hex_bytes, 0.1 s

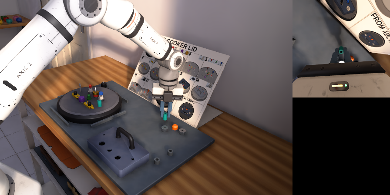R 88 509 796, -1 100 1, 100 1 -1, 15. Base. Camera 557, 1 48 87, 100 -3 0

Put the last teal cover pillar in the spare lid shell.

84D74B779800800800FED800800800
